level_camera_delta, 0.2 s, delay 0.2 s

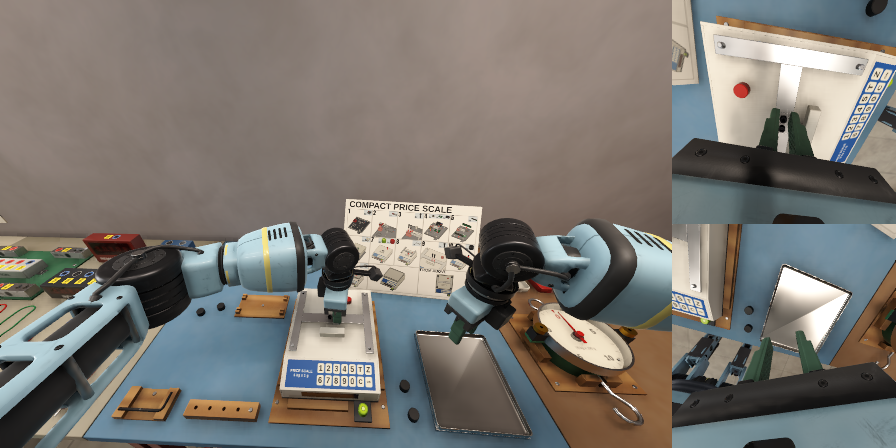R 248 417 255, 0 100 1, 88 0 48, 33. L 5 501 351, 0 100 -1, -12 -1 -99, 14. Base. Camera 602, 0 55 84, 100 0 0

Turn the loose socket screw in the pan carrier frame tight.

R500500500500500500499 L499500504500418501500 B500500500
